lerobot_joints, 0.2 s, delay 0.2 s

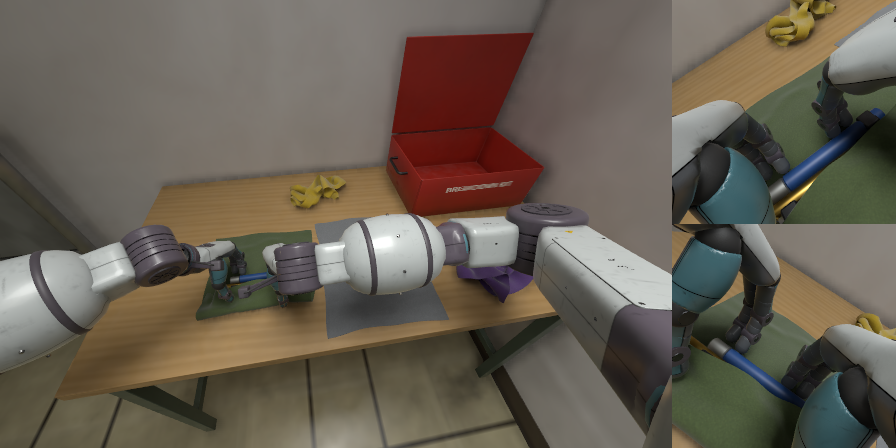R joints 87 34 -90 121 23 -77 86, 604 54 826, 3 12 -99, 99 15 5, 91, tips 21 2 153, 30 113 155, 6 113 154. L joints 83 58 -78 120 46 -61 58, 626 166 834, -13 -9 -99, -97 22 10, 67, tips 22 -15 154, 30 -100 154, 6 -105 155. Torso joints 460. Base. Head -12 45. Camera 206 -17 1420, 69 -15 -71, -21 -98 0
{"right_j1.pos": 87.5, "right_j2.pos": 33.9, "right_j3.pos": -90.5, "right_j4.pos": 120.9, "right_j5.pos": 23.1, "right_j6.pos": -76.5, "right_j7.pos": 86.3, "right_grip.pos": 76, "right_thumb_x.pos": 21.1, "right_thumb_y.pos": 2.1, "right_thumb_z.pos": 153.0, "right_index_x.pos": 29.7, "right_index_y.pos": 113.5, "right_index_z.pos": 154.7, "right_middle_x.pos": 6.0, "right_middle_y.pos": 113.2, "right_middle_z.pos": 154.5, "left_j1.pos": 82.9, "left_j2.pos": 58.5, "left_j3.pos": -78.4, "left_j4.pos": 120.4, "left_j5.pos": 45.6, "left_j6.pos": -60.5, "left_j7.pos": 57.6, "left_grip.pos": 56, "left_thumb_x.pos": 22.1, "left_thumb_y.pos": -15.3, "left_thumb_z.pos": 153.6, "left_index_x.pos": 30.0, "left_index_y.pos": -100.3, "left_index_z.pos": 154.5, "left_middle_x.pos": 5.7, "left_middle_y.pos": -105.4, "left_middle_z.pos": 154.6, "t1.pos": 459.7, "forward.pos": 0.0, "left.pos": 0.0, "turn_left.pos": 0.0, "pan.pos": -12.1, "tilt.pos": 45.0}

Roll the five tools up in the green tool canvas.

{"right_j1.pos": 87.5, "right_j2.pos": 33.9, "right_j3.pos": -90.5, "right_j4.pos": 120.8, "right_j5.pos": 23.1, "right_j6.pos": -76.4, "right_j7.pos": 86.1, "right_grip.pos": 64, "right_thumb_x.pos": 21.1, "right_thumb_y.pos": 5.1, "right_thumb_z.pos": 154.0, "right_index_x.pos": 29.8, "right_index_y.pos": 110.8, "right_index_z.pos": 155.3, "right_middle_x.pos": 6.0, "right_middle_y.pos": 113.5, "right_middle_z.pos": 154.5, "left_j1.pos": 83.0, "left_j2.pos": 58.4, "left_j3.pos": -78.3, "left_j4.pos": 120.2, "left_j5.pos": 45.7, "left_j6.pos": -60.5, "left_j7.pos": 57.4, "left_grip.pos": 41, "left_thumb_x.pos": 21.1, "left_thumb_y.pos": -17.6, "left_thumb_z.pos": 153.6, "left_index_x.pos": 30.0, "left_index_y.pos": -95.2, "left_index_z.pos": 154.5, "left_middle_x.pos": 5.7, "left_middle_y.pos": -99.3, "left_middle_z.pos": 154.7, "t1.pos": 459.7, "forward.pos": 0.0, "left.pos": 0.0, "turn_left.pos": 0.0, "pan.pos": -12.2, "tilt.pos": 45.0}
